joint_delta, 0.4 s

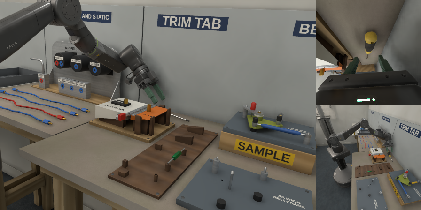R joints -60 72 42 -45 71 -75, 590 536 67, 59 -31 -74, 46 89 0, 61. Torso joints 476. Base. Camera 570 -485 345, 2 96 -29, 100 0 8

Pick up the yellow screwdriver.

R499510503497491511500 B500500500
